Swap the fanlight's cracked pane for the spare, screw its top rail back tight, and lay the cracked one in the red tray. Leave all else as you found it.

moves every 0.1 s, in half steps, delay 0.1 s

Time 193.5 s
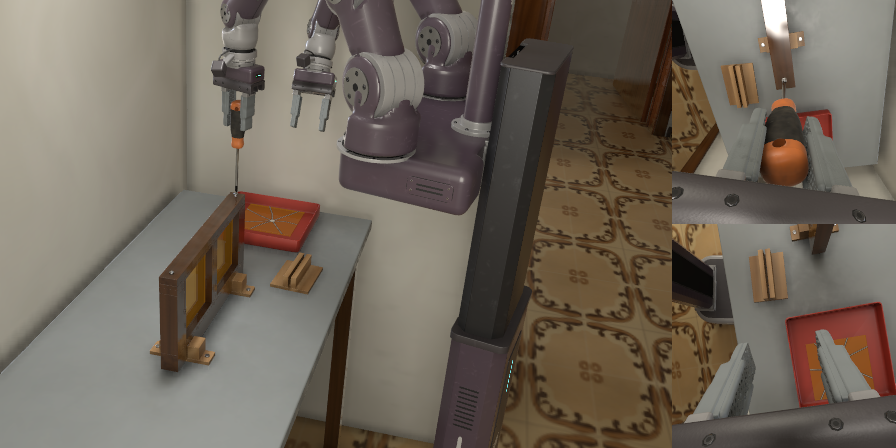C526 R498655692491591458402500521057e524541692 L461640644500600499405500531033e493536602

L503498499500380500500
L501498496502378501500
L501498496502378501500
L501498496500378500500
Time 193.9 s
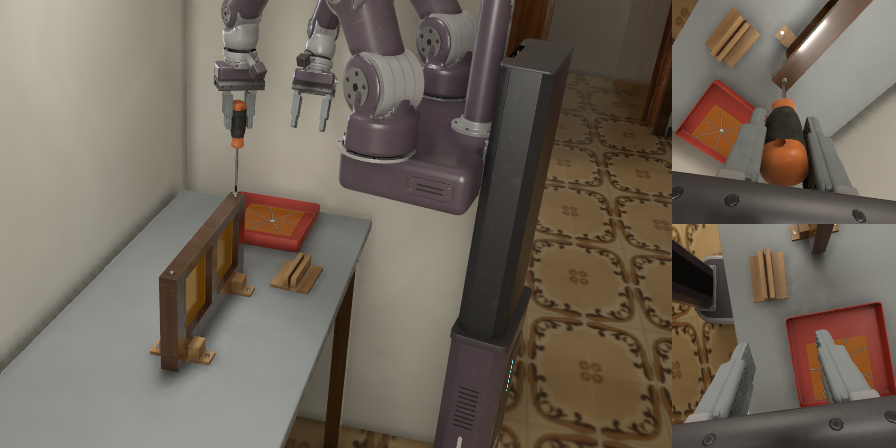C526 R498655692491591458402500521057e524541692 L461640644500600500415500447033e493536602

L501498496501380498500
L501498498502380501500
L501498498502378501500
L501498498500378500500
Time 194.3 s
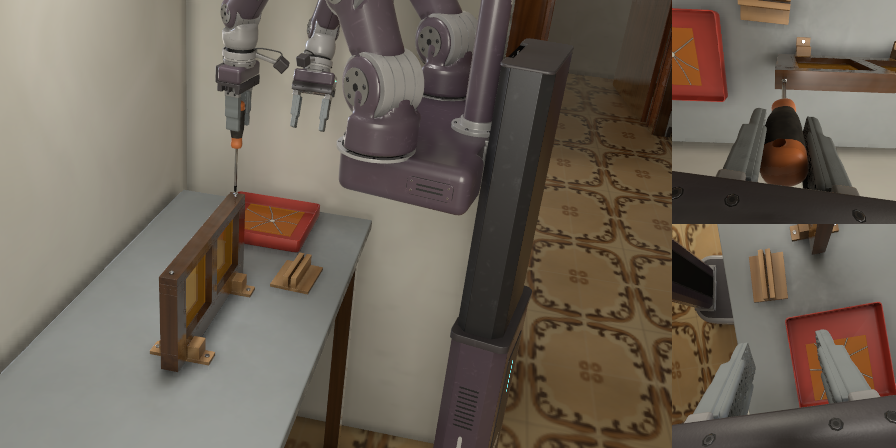C526 R498655692491591458402500521057e524541692 L461640644500600500487500401033e493536602

L501498498501380498500
L501498498500380500500
L501498496502380501500
L501500496502394501500
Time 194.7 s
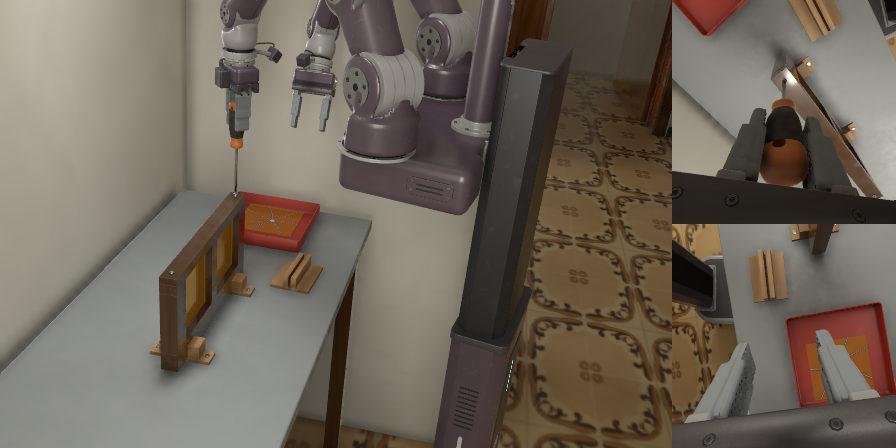C526 R498655692491591458402500521057e524541692 L461640644500600500575500433033e493536602

L501504496500418500500
L501506496500474500500
L501506498500532500500
L501504496500578500500
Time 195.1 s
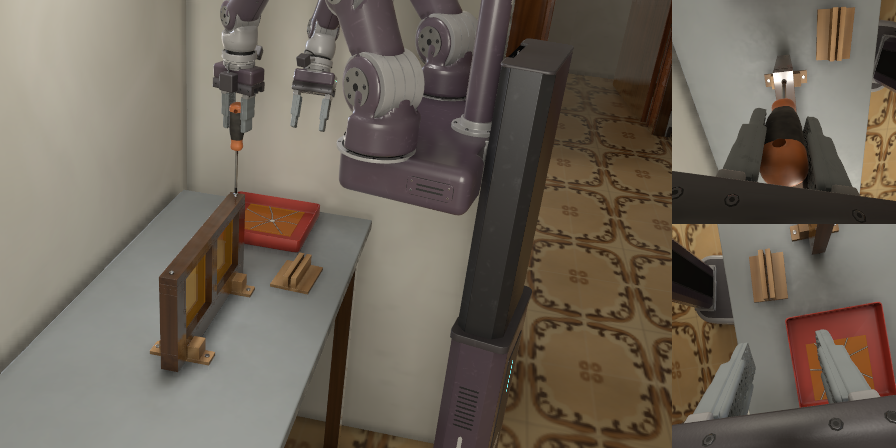C526 R498655692491591458402500521057e524541692 L461641644500600500583500444033e492537603

L501502496500606500500
L501502496502620501500
L501502496499624502500
L501502496499622502500
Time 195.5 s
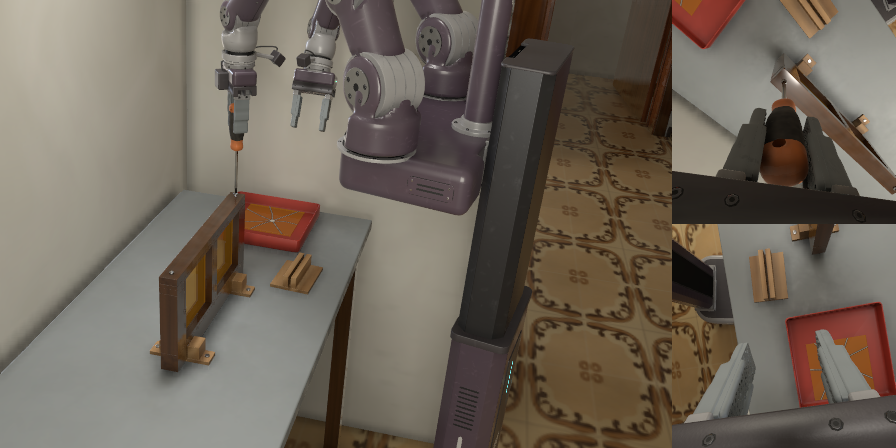C526 R498655692491591459402500521057e524542692 L461641644500600500516500401033e492537603

L501502498499622502500
L501502496502624501500
L501502496502624501500
L501502498502622501500
